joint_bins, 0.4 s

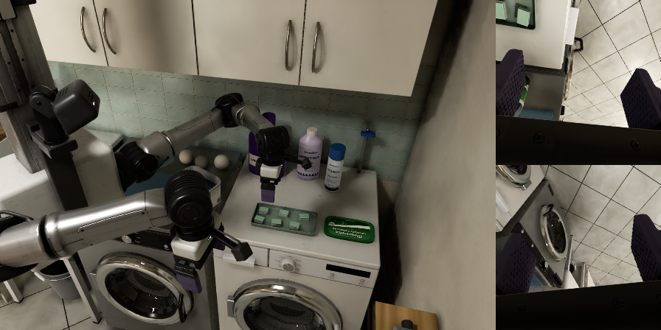R joints 123 -1 -101 57 -56 94 36, 555 76 426, 3 7 -100, 38 -92 -6, 94. L joints -11 98 25 114 -77 99 57, 379 483 278, 0 0 -100, 49 -87 0, 94. Torso joints 406. Base. Camera 948 -205 1006, -57 58 -59, 72 70 0

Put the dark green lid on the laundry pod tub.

128 129 128 129 128 128 128 255 128 128 128 129 128 128 129 255 128 169 151 105
